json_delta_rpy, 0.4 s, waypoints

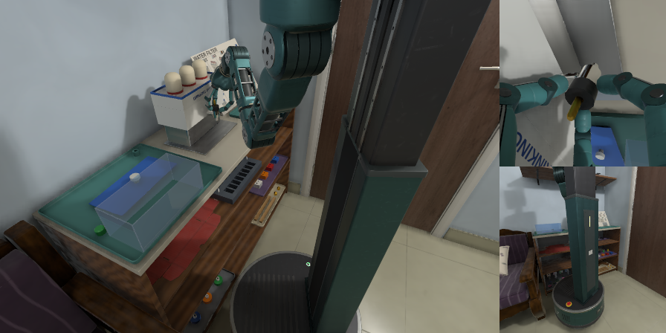R 333 -443 927, 34 -5 -94, -34 92 -17, 35, tips 0 -26 152, 22 13 152, -23 13 152. Base. Camera 127 516 1362, 6 -79 -61, -100 -7 -2

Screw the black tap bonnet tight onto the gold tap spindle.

{"arm": {"position": {"x": 0.0, "y": 0.1, "z": -0.2}, "rotation": {"roll": 0.1, "pitch": -0.1, "yaw": -0.3}, "grip": 0.19, "thumb": {"thumb_x": 0.0, "thumb_y": 4.2, "thumb_z": 0.7}, "index": {"index_x": -3.2, "index_y": -1.5, "index_z": 0.7}, "middle": {"middle_x": 3.0, "middle_y": -2.0, "middle_z": 1.0}}, "base": {"forward": -0.1, "left": 0.0, "turn_left": 0.0}}
